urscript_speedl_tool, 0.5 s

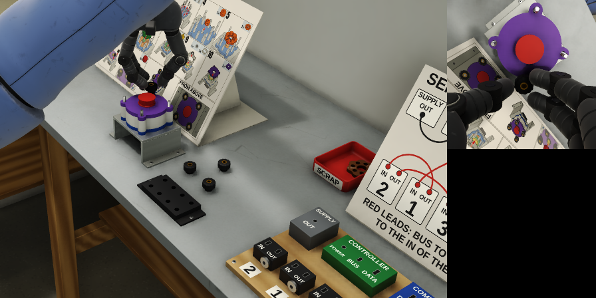R -105 697 1268, 0 100 0, -100 0 3, 16, tips 0 -20 177, 15 18 178, -15 18 178. Camera 832, 3 56 83, 100 -5 0

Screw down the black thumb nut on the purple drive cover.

speedl(in_tool([-0.006, 0.003, 0.001, -0.01, 0.00, -1.85]), a=5)
rq_move(228)
set_thumb([0.000, 0.000, 0.000])
set_index([0.000, 0.000, 0.000])
set_middle([0.000, 0.000, 0.000])
